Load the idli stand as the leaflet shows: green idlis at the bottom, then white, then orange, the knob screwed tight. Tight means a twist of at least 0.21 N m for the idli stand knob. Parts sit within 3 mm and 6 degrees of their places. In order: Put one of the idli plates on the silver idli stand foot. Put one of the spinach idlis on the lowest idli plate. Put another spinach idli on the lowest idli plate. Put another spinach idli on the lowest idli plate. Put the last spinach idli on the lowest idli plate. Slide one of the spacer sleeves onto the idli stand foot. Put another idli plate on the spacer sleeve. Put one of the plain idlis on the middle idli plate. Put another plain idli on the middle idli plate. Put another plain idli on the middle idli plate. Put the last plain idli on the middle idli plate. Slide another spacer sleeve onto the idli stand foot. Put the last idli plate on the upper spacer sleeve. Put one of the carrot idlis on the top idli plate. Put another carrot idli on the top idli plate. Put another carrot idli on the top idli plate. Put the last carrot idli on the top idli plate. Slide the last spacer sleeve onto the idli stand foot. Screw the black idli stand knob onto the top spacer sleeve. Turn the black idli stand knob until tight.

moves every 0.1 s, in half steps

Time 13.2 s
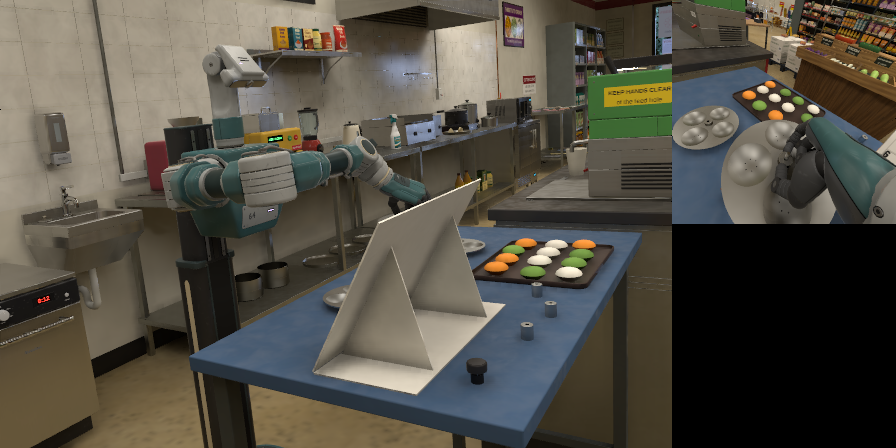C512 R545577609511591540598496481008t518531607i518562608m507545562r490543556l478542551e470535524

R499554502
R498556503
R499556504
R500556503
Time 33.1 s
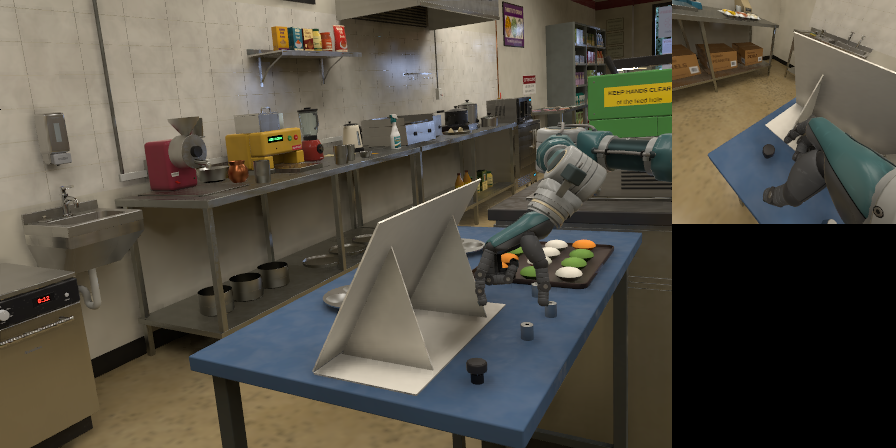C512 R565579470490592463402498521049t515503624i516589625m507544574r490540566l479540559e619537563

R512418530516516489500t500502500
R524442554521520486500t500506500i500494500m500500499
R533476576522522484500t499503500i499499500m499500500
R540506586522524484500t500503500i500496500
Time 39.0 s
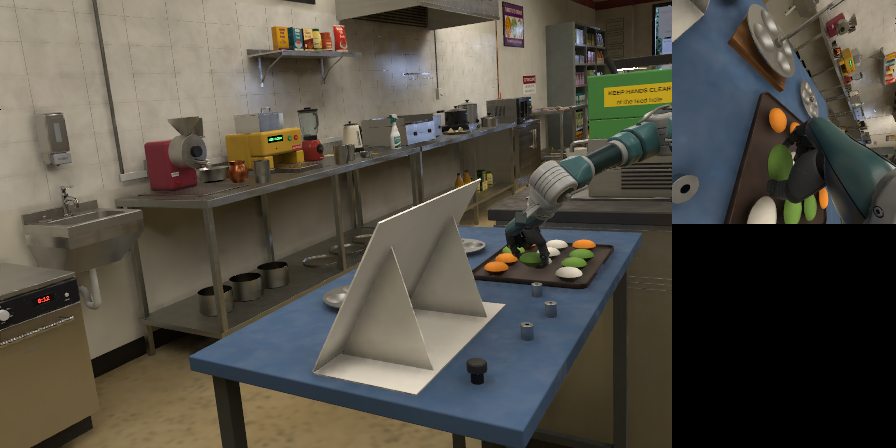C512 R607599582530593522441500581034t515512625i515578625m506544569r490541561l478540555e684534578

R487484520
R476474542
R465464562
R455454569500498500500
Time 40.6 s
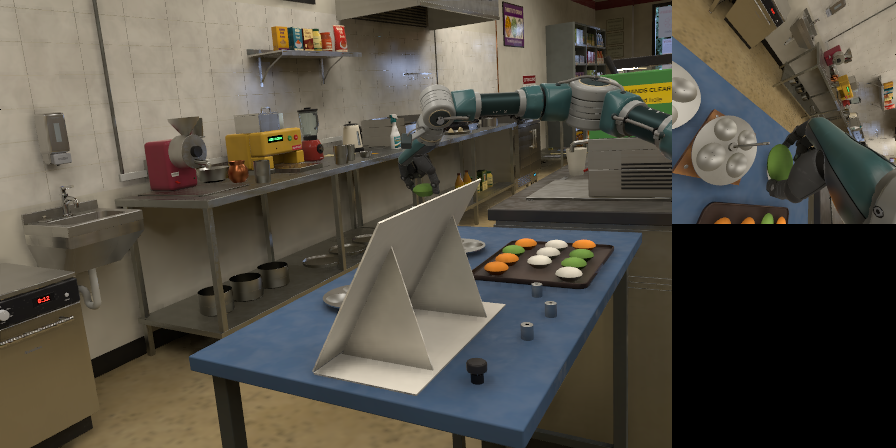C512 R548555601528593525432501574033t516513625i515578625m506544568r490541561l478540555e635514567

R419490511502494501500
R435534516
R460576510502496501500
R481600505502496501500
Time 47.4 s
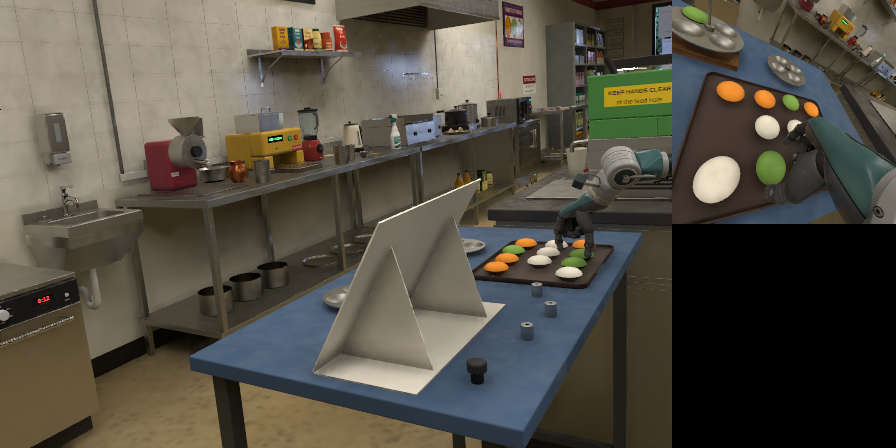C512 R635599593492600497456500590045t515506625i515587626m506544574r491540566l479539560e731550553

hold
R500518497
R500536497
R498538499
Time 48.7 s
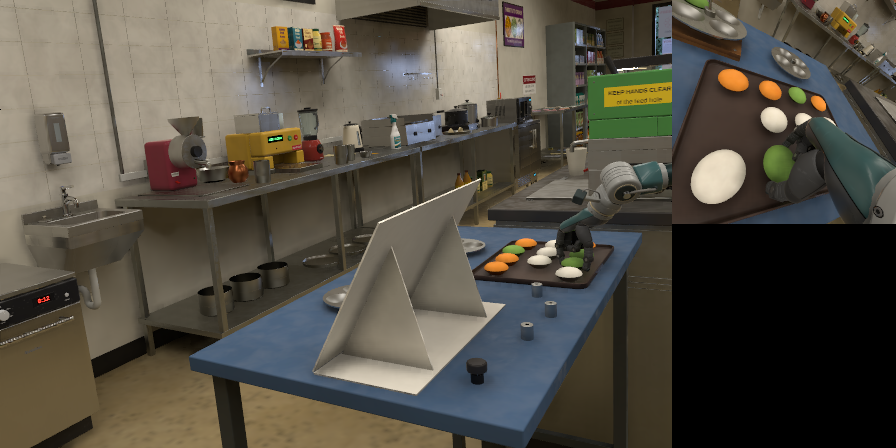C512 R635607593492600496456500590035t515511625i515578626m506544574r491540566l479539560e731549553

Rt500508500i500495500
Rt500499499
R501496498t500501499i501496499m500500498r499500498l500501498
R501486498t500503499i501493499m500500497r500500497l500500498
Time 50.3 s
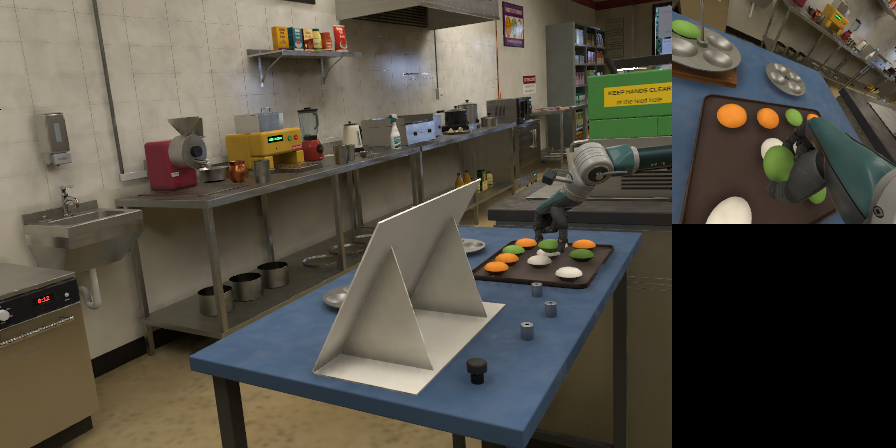C512 R623596596492600497462500593034t515511624i515576626m506544568r490541561l479540555e719545564

R403474514503528500500
R401474504502532501500e379454553
R401474494500534500500
R403472481500536500500
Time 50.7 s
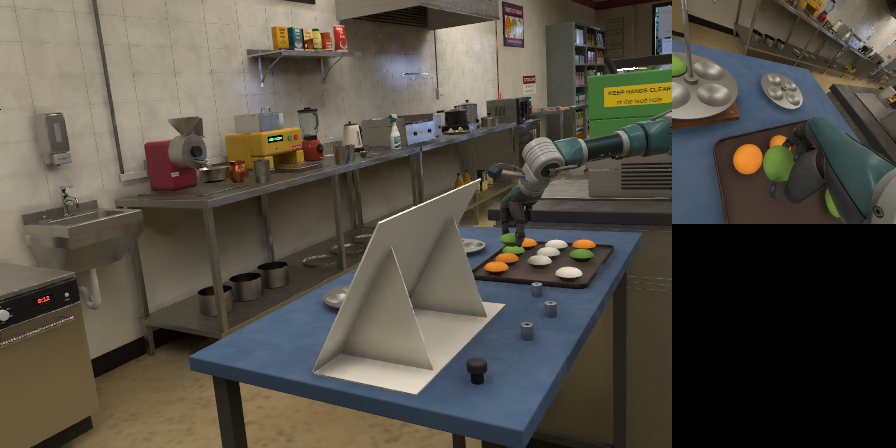C512 R598590598492600499488500599034t515511624i515576626m506544568r490541561l479540555e693535576

R406478471502536501500
R407480474502536501500
R403482481500536500500
R400484489500534500500
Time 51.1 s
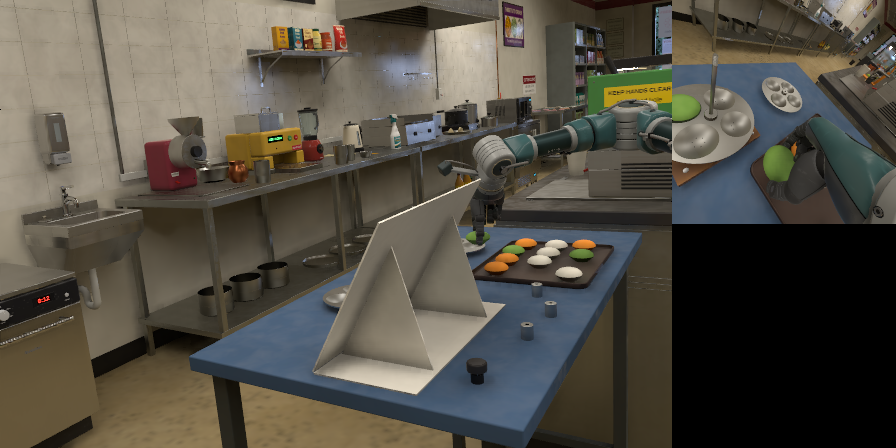C512 R577586594491600501516500599034t515511624i515576626m506544568r490541561l479540555e664529578

R398488495501534498500
R397492499501532498500
R399498500502526501500
R413518501502518501500t501505500
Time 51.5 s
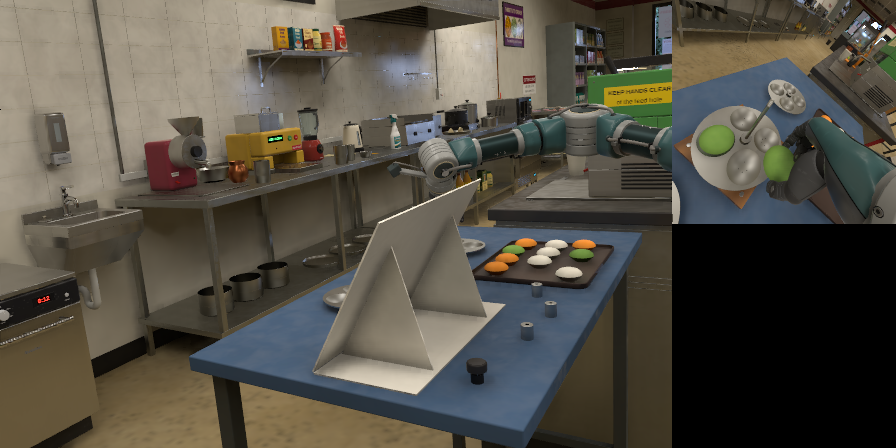C512 R555586594492600503537500593034t515511624i515576626m506544568r490541561l479540555e635529571

R430538502502512501500
R459546501502506501500
R484544501
R500534500
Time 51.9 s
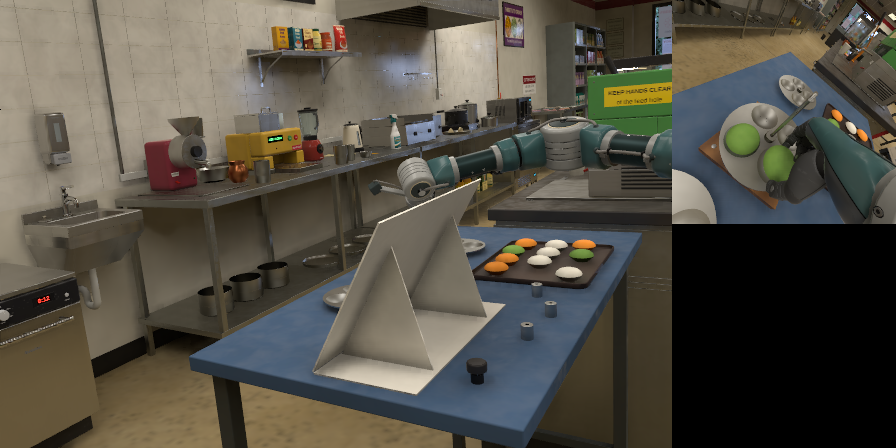C512 R547596595493600503541500591034t516512625i515576626m506544568r490541561l479540555e623534565

R503524500
R501512498
hold
hold
hold
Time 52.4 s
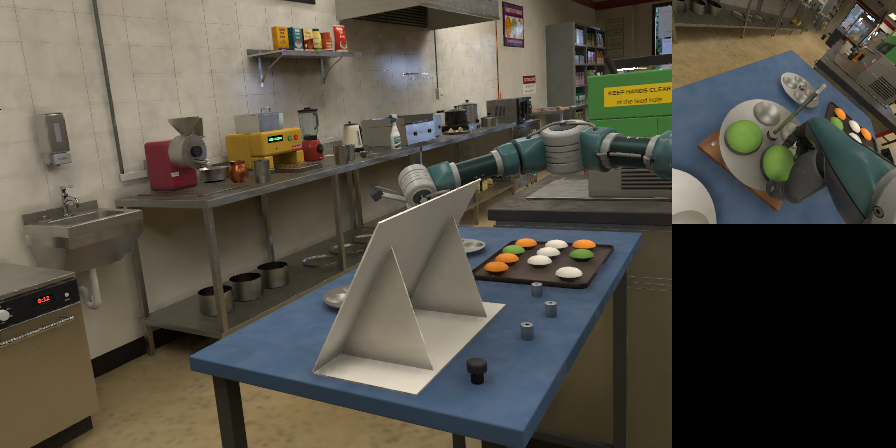C512 R547598595492600504540500591034t516512625i515576626m506544568r490541561l479540555e623536565

hold
hold
R502498497
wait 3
Rt500502500i500497500
R501498496t500501500i500499500
Rt500499500i500501500
Rt500498500i500502500
Rt500498500i500502500
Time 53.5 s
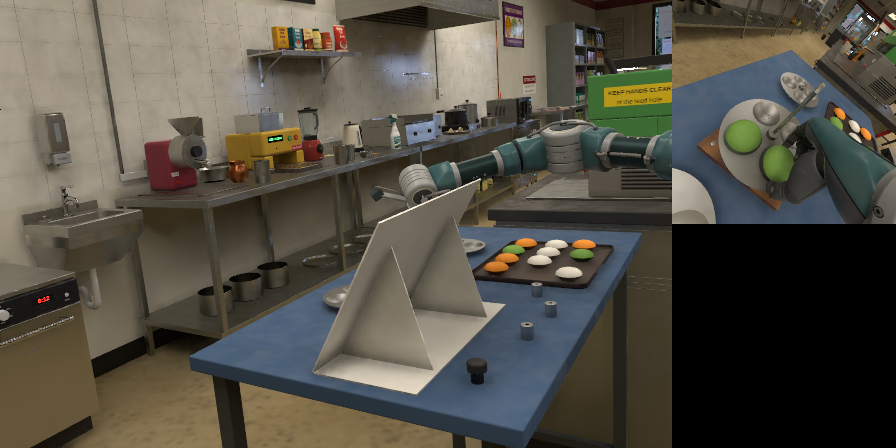C512 R547598595492600504540500591036t515510625i515578626m506544568r490541561l479540555e623536566

Rt500497500i500503500
Rt500494500i500509500m500500502r500500502l500500502
Rt500496500m500500504r500499503
Rt500499500m500500505r500499503
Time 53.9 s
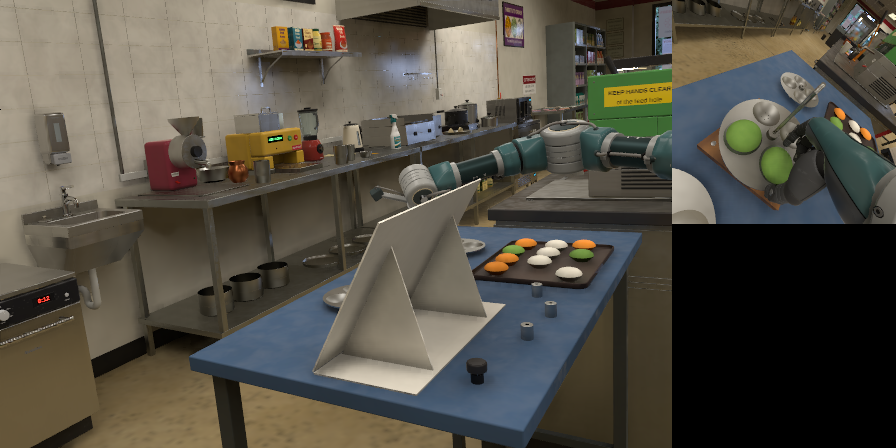C512 R547598595492600504540500591045t515505625i515586626m506544570r490541563l478540557e623536566

Rl500500502
Rr500500502
Rm500500501
R502486497l501499501
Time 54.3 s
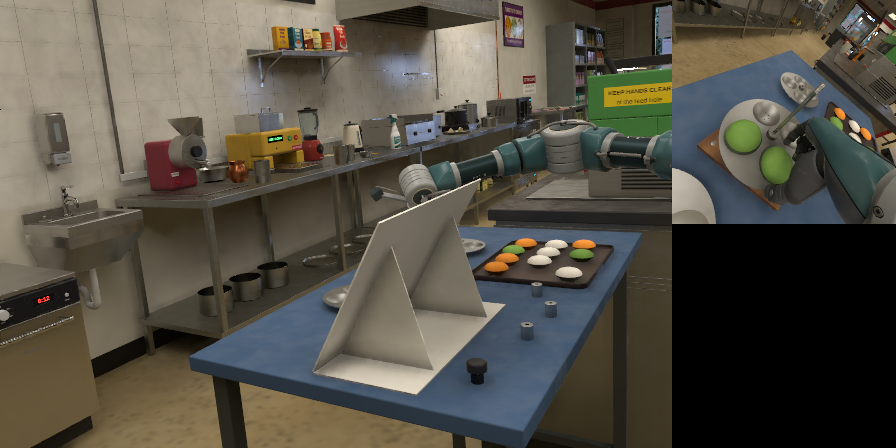C512 R547598595492600504540500591045t515506625i515587626m506544574r490540565l478540559e623536566

R502466497
R518456509500498503500
R549462528500496503500
R580480544501492506500
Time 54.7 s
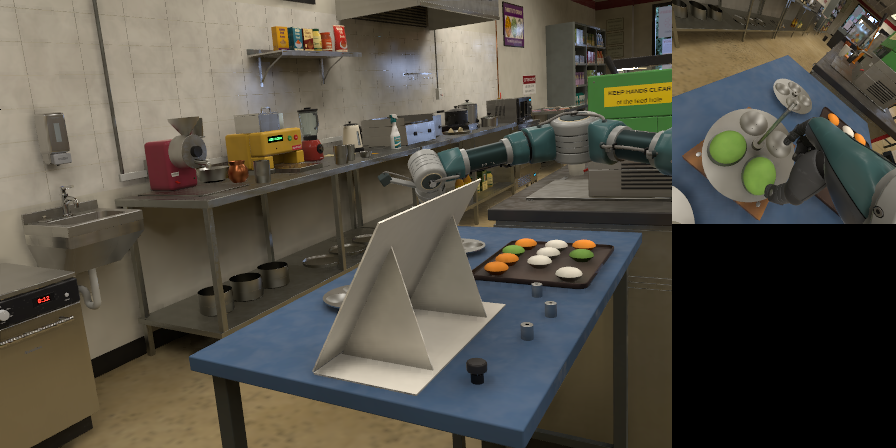C512 R554590599490599504538500592045t515506625i515587626m506544574r491540566l479539559e630532569

R592500551501486508500e610492547
R595512553503484510500
R594514552503482512500
R594516552503482512500
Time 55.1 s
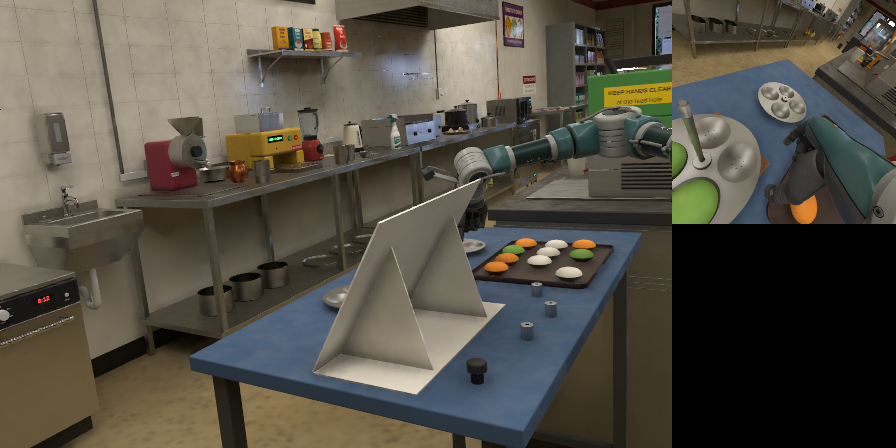C512 R575593611482598504526501596045t515506625i515587626m506544574r491540566l479539559e656532578

R597514554503482512500
R597514554503482512500
R595514553504482511500
R594516552503484510500
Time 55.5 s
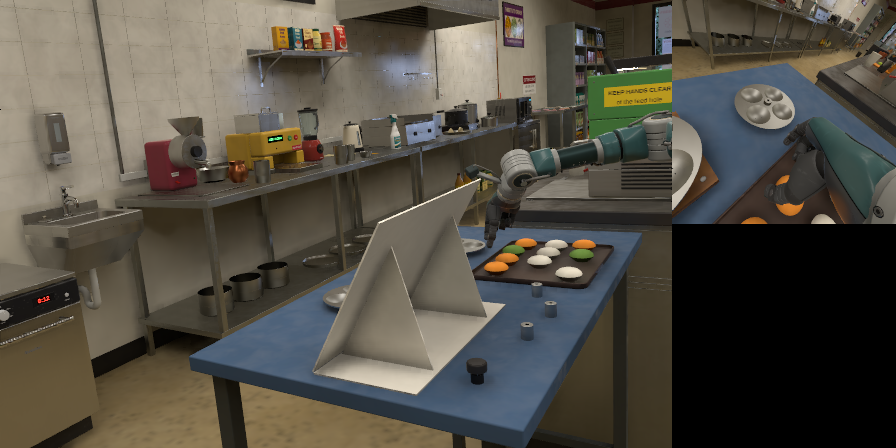C512 R595596623473596503513500599045t515506625i515587626m506544574r491540566l479539559e683537578

R592514551501486508500
R580512547502490507500
R563510536
R540504520
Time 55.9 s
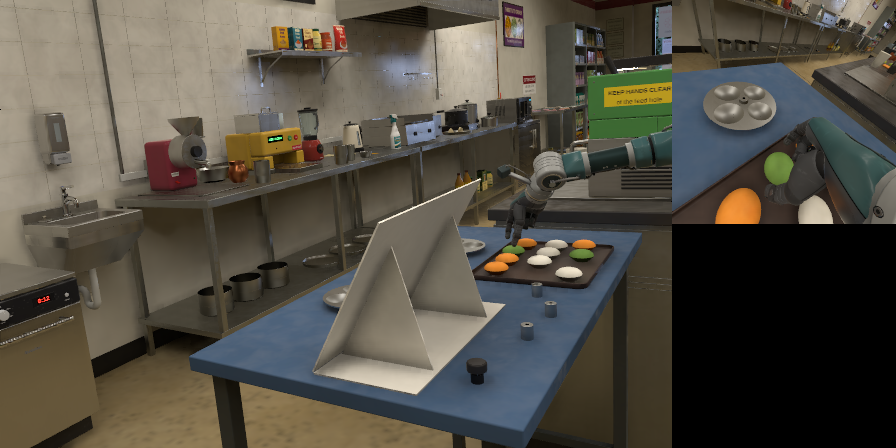C512 R611599633469595502507500600045t515506625i515587626m506544574r491540566l479539559e700541574

R517500508
hold
hold
hold
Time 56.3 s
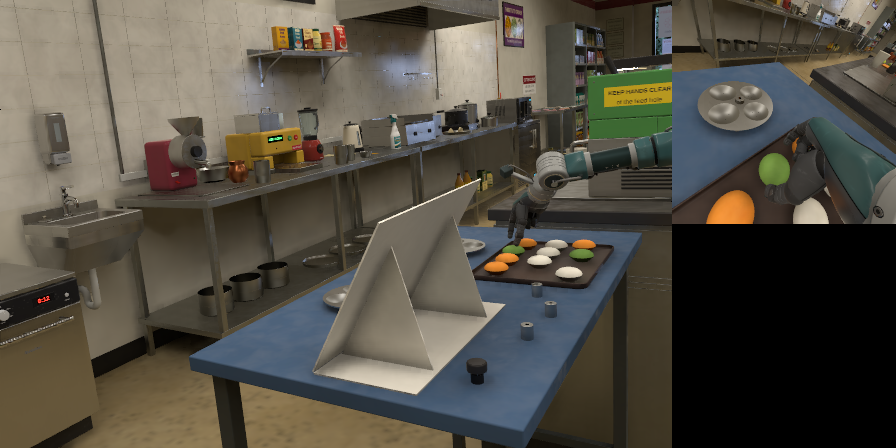C512 R612599633469595503507500600045t515506625i515587626m506544574r491540566l479539559e701541574

R501516496
R500534497
R500538497
R500530497
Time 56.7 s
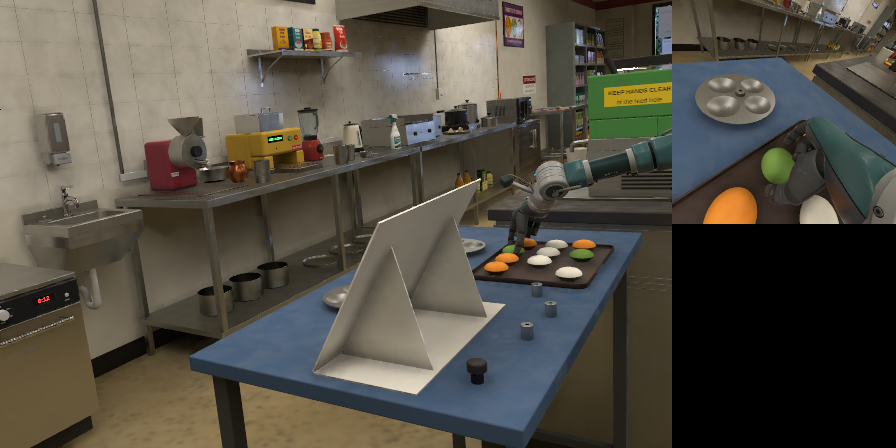C512 R612606633469595502507500600045t515506625i515587626m506544574r491540566l479539559e700542574

R502516497
R502504497
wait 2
Rt499502500i500499500
R500498497t499507500i500494500
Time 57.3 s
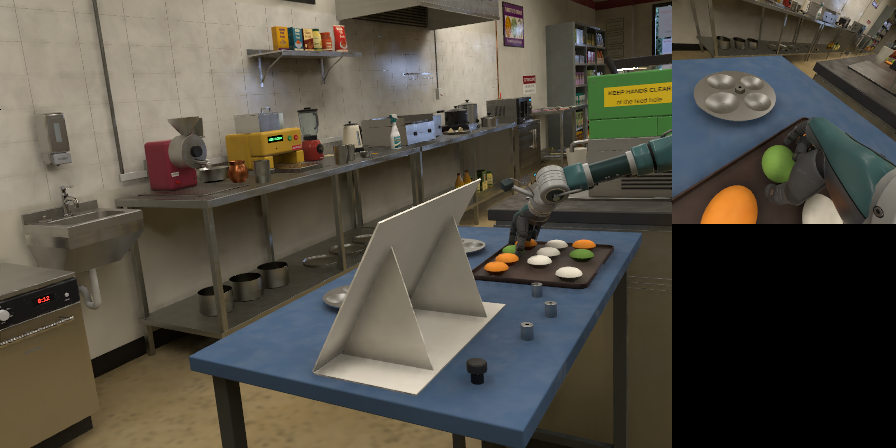C512 R612607633469595503507500600043t515507625i515587626m506544574r491540566l479539559e700542574

Rt500511500i500490500
Rt500510500i500490500
Rt500509500
Rt501500499i501497499m500500499l500500499
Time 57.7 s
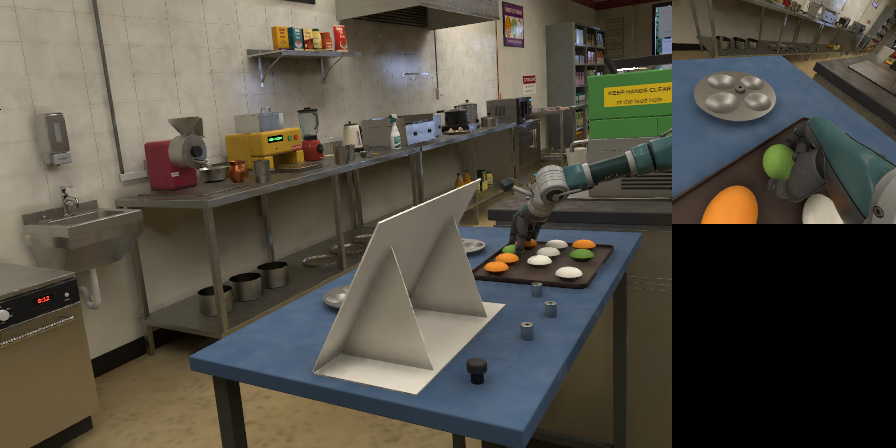C512 R612607633469595503507500600032t514515625i515580626m506544574r491540566l479539559e700542574

R500496497m500500497r499500498l500500498
R500484497r500500497l500500497
R501472498t500505500i500496500m500500497r500500497
R502462497m500500497r500501498l500501498
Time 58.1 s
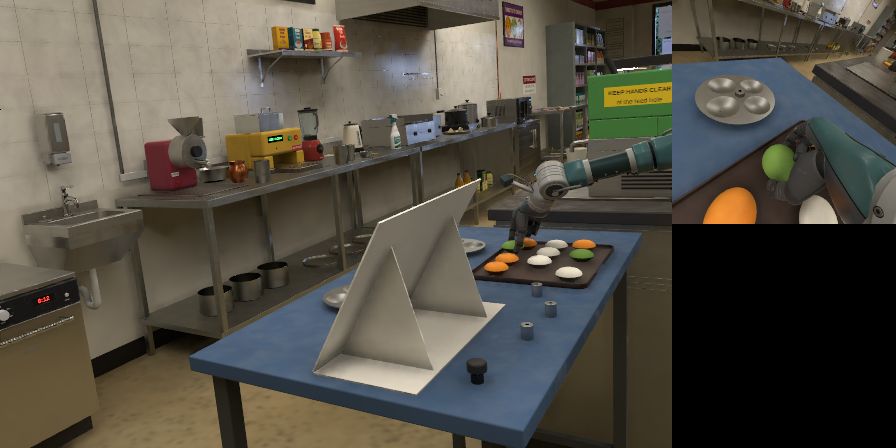C512 R612604633469595503507500600033t515513624i515578625m506544570r490540563l479539556e700542574

R501460496r500501498
R500474497i500495500l500501499
R500490497m500500499
hold
hold
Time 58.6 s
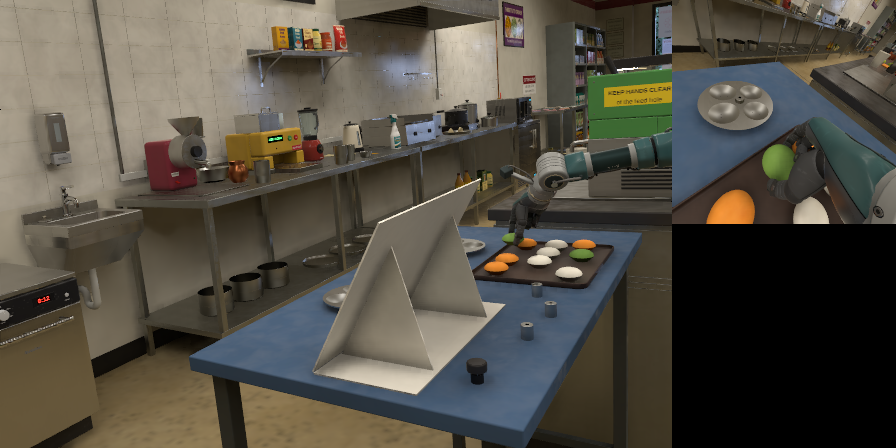C512 R612599633469595503507500600033t515513624i515578626m506544568r490541561l478540555e701541574

R482494494500498500500e484490505
R459490488500494500500
R434488484500486500500
R422488483500476500500
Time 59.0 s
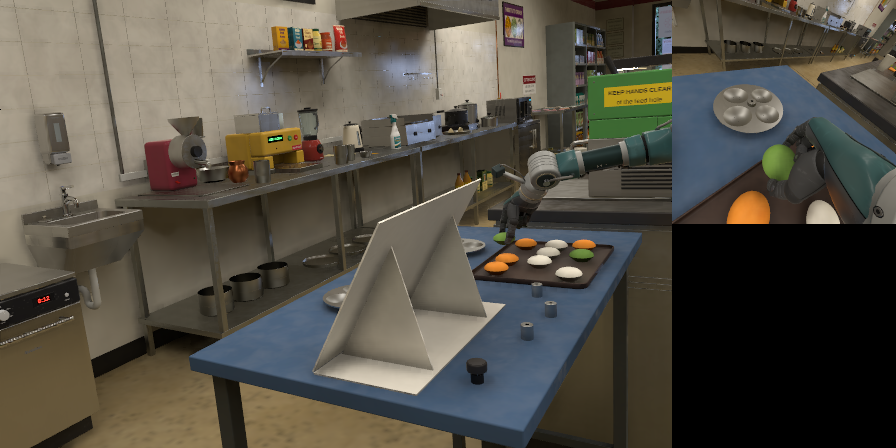C512 R606598632469595501504500600033t515513624i515578626m506544568r490541561l478540555e695539576

R416484481500468500500
R417484479500466500500
R421484482502466501500e448484508
R424484484502464501500e447484507
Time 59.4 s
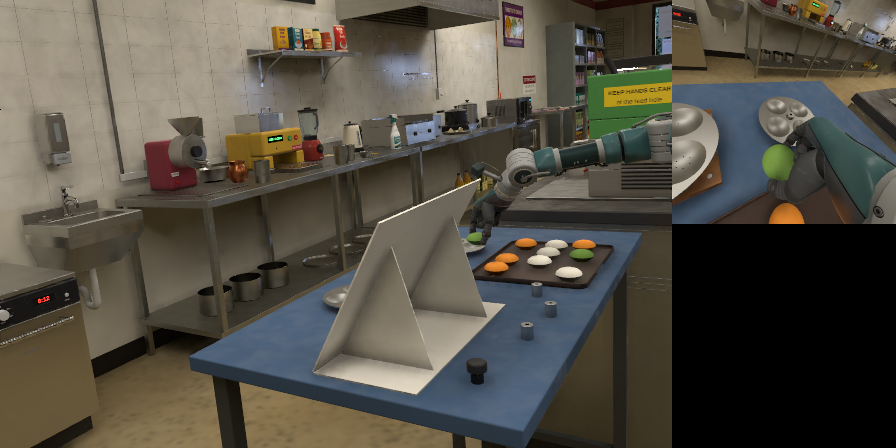C512 R585596628470595493477500597033t515513624i515578626m506544568r490541561l478540555e684537578

R427482484502464501500e451494505
R428484482500464500500
R427486484500464500500
R422486483499464502500
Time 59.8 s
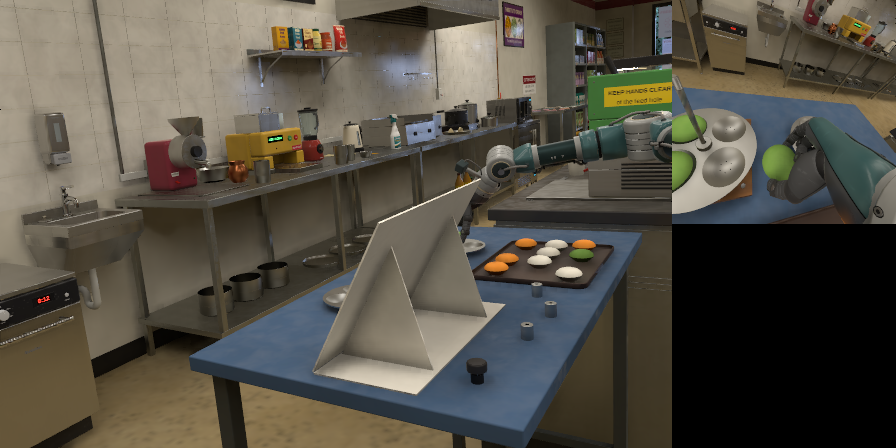C512 R569592625473595485451500587033t515513624i515578626m506544568r490541561l478540555e672536579

R416484481500466503500
R412486480502466501500
R410492479502472501500
R417504479502480501500
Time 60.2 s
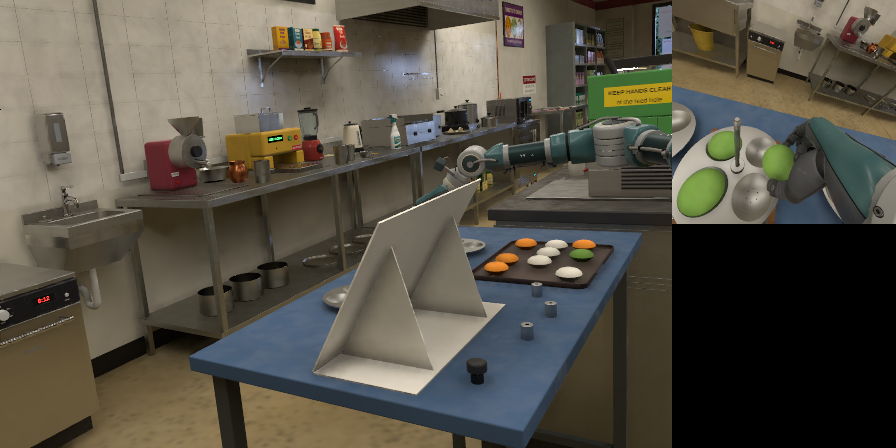C512 R550590621477595479432500573033t515513624i515578626m506544568r490541561l478540555e653538578

R448522485500488500500
R479534491t499505500
R498532496
R501524496
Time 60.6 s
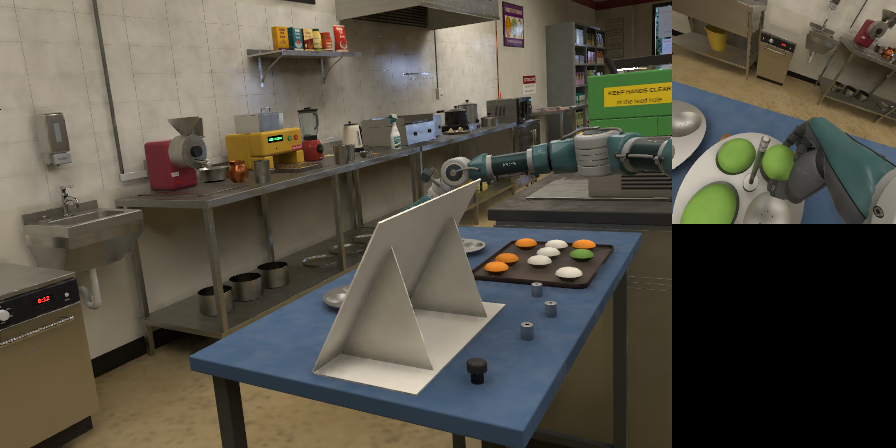C512 R543597619479595477428500569033t514513625i515578626m506544568r490541561l478540555e645542576

hold
R501502496
hold
hold
Rt501503500i501497500
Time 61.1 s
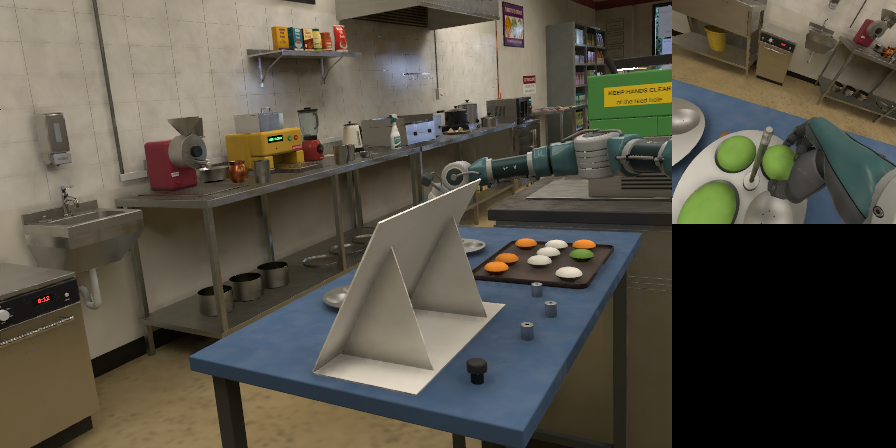C512 R543598619478595477428500569033t514513625i515578626m506544568r490541561l478540555e645543576

Rt500501500i500499500
Rt500499500i500501500
Rt500499500i500501500
Rt500498500i500502500
Rt500497500i500503500
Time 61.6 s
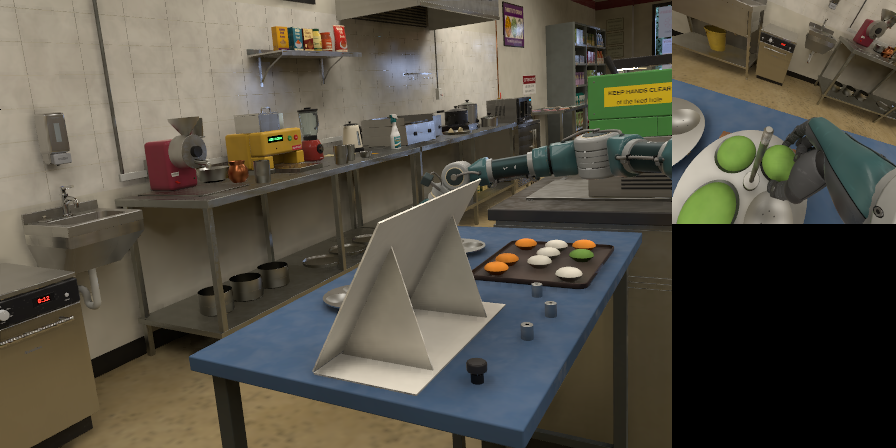C512 R543598619478595477428500569035t514512625i515580626m506544568r490541561l478540555e645543576

Rt500495500i500506500m500500501r500500501l500500501
Rt500495500i500507500m500500503r500500502l500500502
Rt501497500i500504500m500500504
Rm500500504r500500502l500500502
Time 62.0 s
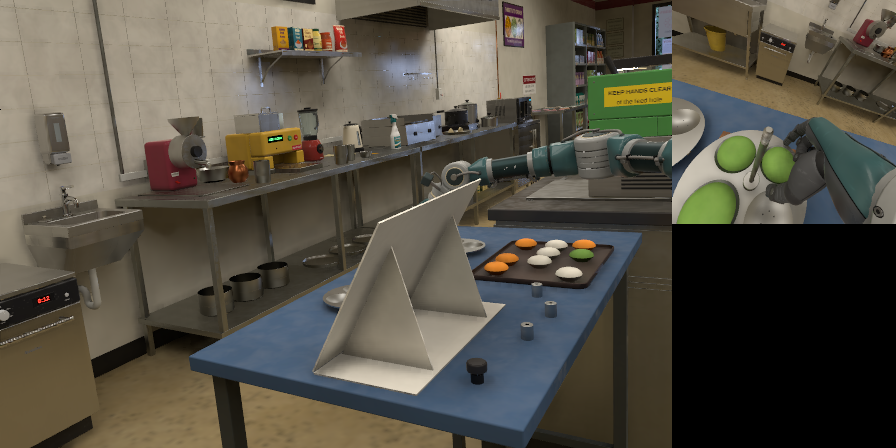C512 R543598619478595477428500569044t514507625i515587626m506544571r490541563l478540557e645543576

Rm500500503r500500502
hold
R501494496r500500502l500499501
R502478497
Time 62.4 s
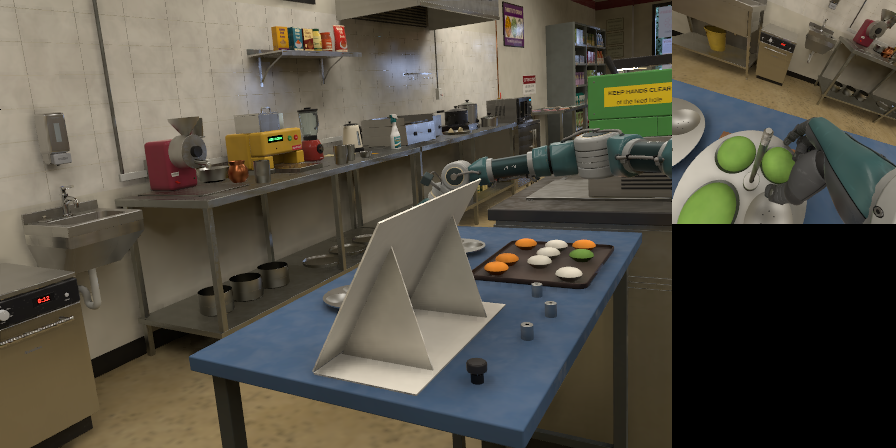C512 R543598619478595477428500569044t515506625i515587626m506544574r490541565l478540559e645543576

R508460496
R535458494502502501500l501500501
R566466490502506501500
R591482489500510500500e596480516
